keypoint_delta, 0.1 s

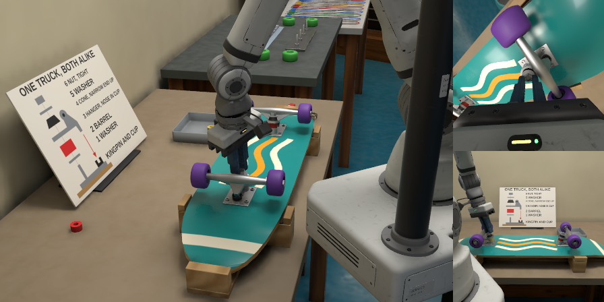R 11 532 1049, 7 97 25, -71 22 -67, 13. Base. Camera 1489, -1 43 90, 100 3 0

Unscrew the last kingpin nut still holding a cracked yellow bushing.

R501501500509497511488503490 B500500500
